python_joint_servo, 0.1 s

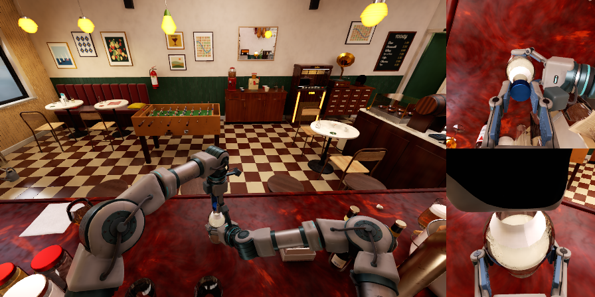R joints 106 30 -116 116 -154 46 -87, 560 5 122, 74 46 -50, 52 -85 -1, 67. L joints 130 -2 -132 59 -34 82 161, 552 -2 244, 0 1 -100, -87 -49 0, 31. Torso joints 528. Base. Camera 81 -6 776, 86 -4 -51, -4 -100 0
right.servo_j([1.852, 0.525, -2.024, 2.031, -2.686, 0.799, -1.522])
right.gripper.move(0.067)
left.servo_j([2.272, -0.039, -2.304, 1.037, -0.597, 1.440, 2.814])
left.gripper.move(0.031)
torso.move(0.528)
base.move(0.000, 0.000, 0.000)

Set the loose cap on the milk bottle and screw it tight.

right.servo_j([1.856, 0.527, -2.023, 2.036, -2.683, 0.801, -1.522])
right.gripper.move(0.057)
left.servo_j([2.270, -0.036, -2.306, 1.056, -0.600, 1.423, 2.821])
left.gripper.move(0.000)
